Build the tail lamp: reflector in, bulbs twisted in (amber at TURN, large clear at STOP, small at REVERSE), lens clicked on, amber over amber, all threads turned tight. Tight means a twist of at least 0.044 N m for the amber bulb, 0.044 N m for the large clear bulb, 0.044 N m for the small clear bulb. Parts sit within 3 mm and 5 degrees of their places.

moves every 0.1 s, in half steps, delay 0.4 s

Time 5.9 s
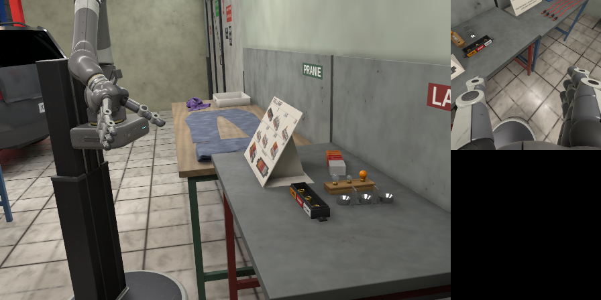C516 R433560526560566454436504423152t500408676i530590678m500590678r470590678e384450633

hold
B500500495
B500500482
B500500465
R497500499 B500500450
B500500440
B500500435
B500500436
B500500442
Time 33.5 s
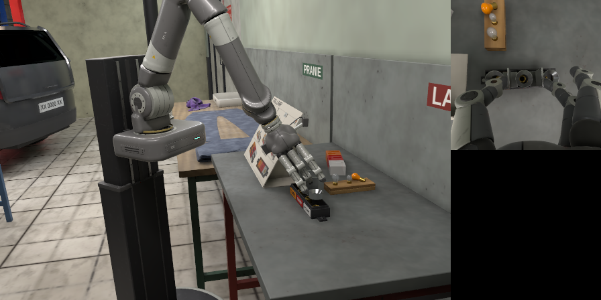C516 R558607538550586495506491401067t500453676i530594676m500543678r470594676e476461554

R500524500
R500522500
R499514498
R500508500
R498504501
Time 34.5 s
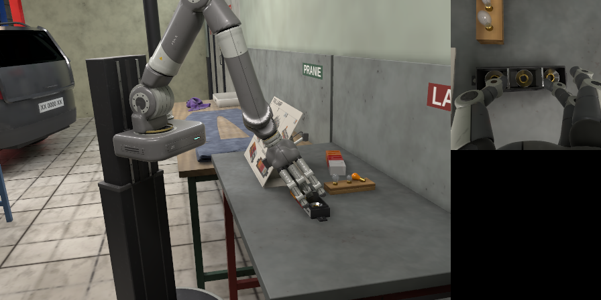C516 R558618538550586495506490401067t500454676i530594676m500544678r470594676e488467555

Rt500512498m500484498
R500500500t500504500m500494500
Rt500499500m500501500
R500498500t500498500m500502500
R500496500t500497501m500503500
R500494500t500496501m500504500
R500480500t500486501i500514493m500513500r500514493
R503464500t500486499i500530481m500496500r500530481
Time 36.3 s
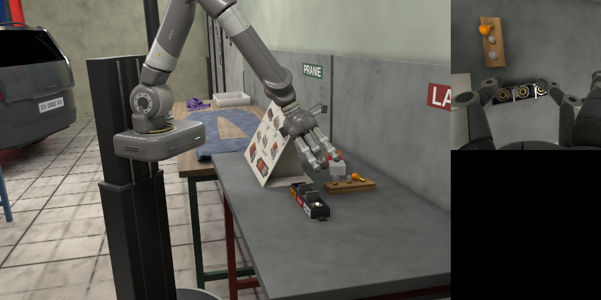C516 R573597542543589482498481402065t500442676i530624657m500531678r470624657e479460566

R578528587483514508500t500512500
R552540593484512505500t500512500
R531548592485510504500t500501499m500498499
R514540573490506503500t500504499i500497503m500492498r500497503
R504528548493504501500t500505500i500501500m500500499r500501500
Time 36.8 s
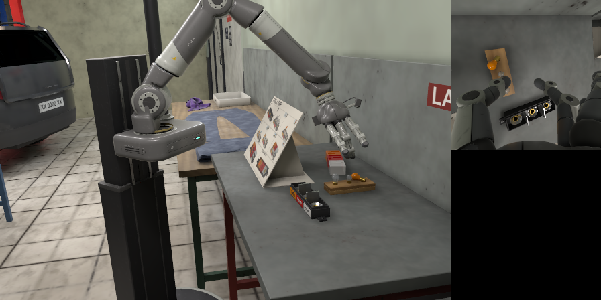C516 R600596556531589466488468406045t500459676i530624657m500527678r470624657e499471579

R500516526t500506499i500499501m500495498r500499501
R500508513498500501500t500510498i500493505m500490497r500493505
R501502504t500503500i500501500m500503501r500501500
hold
hold
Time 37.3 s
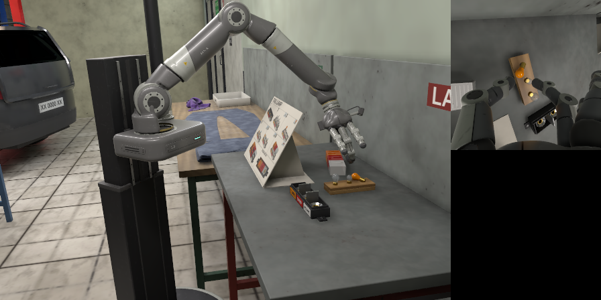C516 R606606575525586455482458411032t500467676i530624657m500523677r470624657e511485597

hold
hold
R500512497502500499500
R502524496503502498500
R504536492502502496500
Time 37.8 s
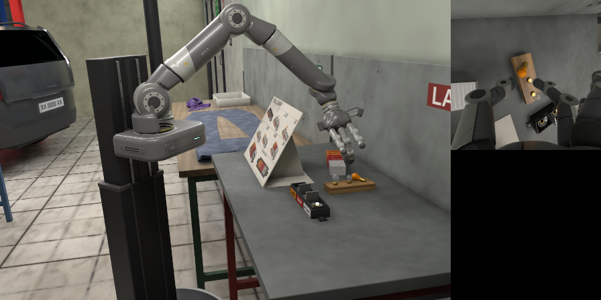C516 R606607576525586455483458411031t500471675i530624657m500525678r470624657e511487599

R507540489502502496500
R506538488
R507530487
R506524488502500499500
R505520491t500503500m500497500
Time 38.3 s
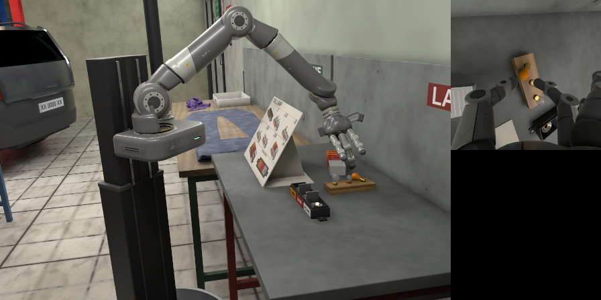C516 R607613575526586455481459411031t500471675i530624657m500526678r470624657e513489599

R505512494t500504500m500496500
R502506496m500496500
Rt500504500m500496500
Rt500504500m500496500
R500500500t500504500m500496500
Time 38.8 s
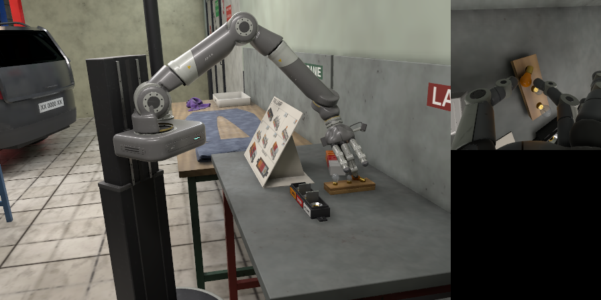C516 R608620572526586456480460410029t500472675i530624657m500525678r470624657e517494598

Rt500499500m500499500
Rt500503499i500498502m500494498r500498502
Rt500506498i500494505m500488496r500494505
R500498500t500509497i500493506m500486494r500493506
R500488500i500492506m500487495r500492506
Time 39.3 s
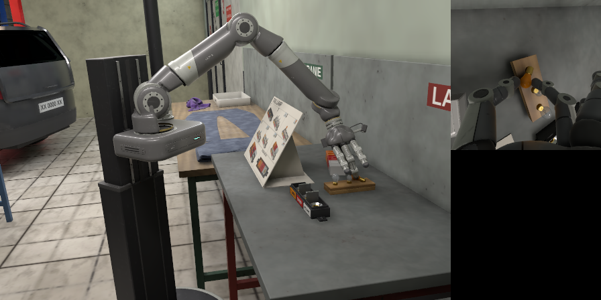C516 R609621571526586456480461410021t500477676i530624657m500521678r470624657e517494598

R500476500503502500500t500510497i500492506m500487495r500492506
R500474497512506503500i500492506r500492506
R504478495525512506500i500492505r500492505
R507486489536516510500i500492505r500492505
R509492488543520512500i500492505r500492505e510506396
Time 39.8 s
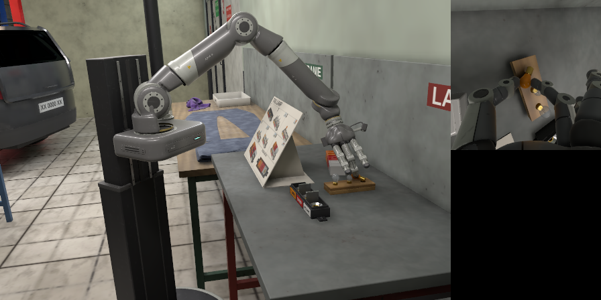C516 R609619571526586456480461410019t500477675i530617663m500519677r470617663e517494598

R509494488544522514500i500492505r500492505
R509494488545522516500i500492505r500492505
R507496489545522518500i500492504r500492504
R509498488545522518500
R509498488543522520500
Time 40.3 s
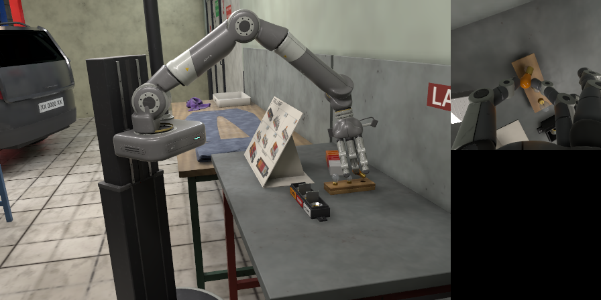C516 R610615570515597479469485406018t500477675i530605671m500519677r470605671e518492581

R507498489543522522500i500497501r500497501
R508498491541522524500
R508500491538520523500
R504500492532516521500
R502502493522510516500
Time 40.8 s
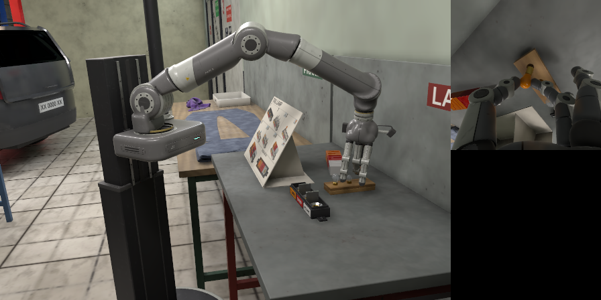C516 R612614569497598517450513415018t500477675i530596676m500519677r470596676e523504560

R502502499513506510500
R500502500
R500500500502500503500
hold
hold
